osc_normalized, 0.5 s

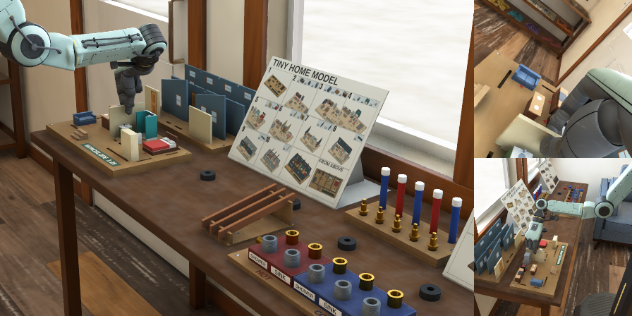R 193 541 87, -8 6 -100, -80 60 10, 0, tips 19 46 148, 22 65 150, 8 54 76, -13 52 67. Base. Camera 1340 -1194 721, -39 85 -36, 91 42 2

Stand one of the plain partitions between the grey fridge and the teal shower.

[0.000, 0.000, -0.030, 0.000, 0.000, 0.000, 1.00, -0.018, -0.076, 0.020, -0.010, 0.067, 0.020, 0.000, 0.000, 0.000, 0.000, 0.000, 0.000, 0.000, 0.000, 0.000]
